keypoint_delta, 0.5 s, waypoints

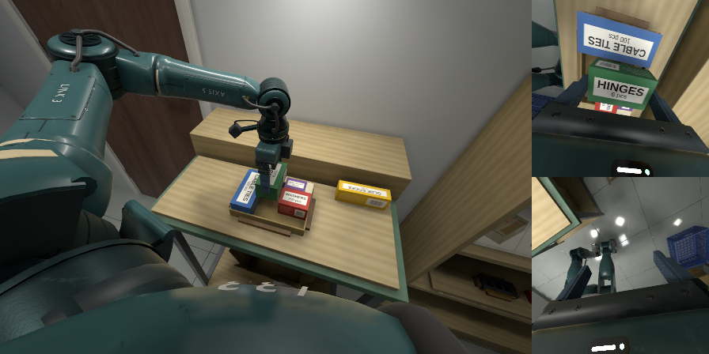R 393 239 -28, 0 100 0, 83 0 -56, 110. L 17 387 387, 1 100 0, 32 0 95, 98. Base. Head 34 46. Camera 510, 0 71 70, 100 0 0

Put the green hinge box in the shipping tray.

R500500500 L501511500496499490503499511 B500500500 E499500
